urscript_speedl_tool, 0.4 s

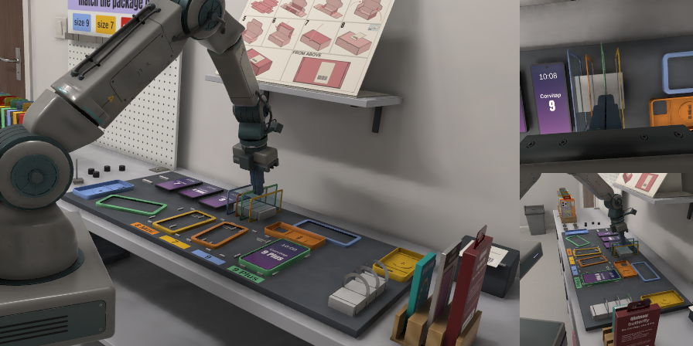R 31 373 1207, 17 96 22, 79 0 -61, 0. Base. Camera 1223, 2 26 96, 100 -9 0

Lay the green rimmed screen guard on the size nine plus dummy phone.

speedl(in_tool([-0.052, -0.001, -0.096, 0.00, 0.00, 0.00]), a=5)
rq_move(255)
set_base([0.000, 0.000, 0.000])
